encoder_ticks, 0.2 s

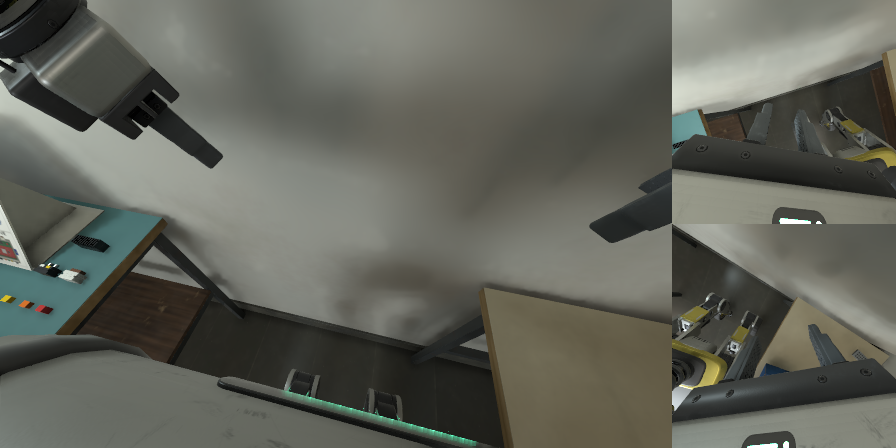R joints 113 60 -70 132 116 -109 34, 296 -215 1153, 18 -2 -98, 67 -73 13, 66. L joints 92 64 -44 140 108 -107 47, 299 210 1153, 39 -13 -91, -50 -86 -9, 33. Torso joints 426. Base. Head 12 52. Camera 113 15 1293, 61 13 -78, 20 -98 0
3330,2735,1249,3550,3365,812,2433,66,3097,2780,1547,3647,3275,832,2577,33,426,0,0,2048,2182,2635

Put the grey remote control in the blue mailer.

3319,2761,1250,3559,3356,810,2406,66,3099,2779,1547,3647,3276,831,2579,33,426,0,0,2048,2182,2634
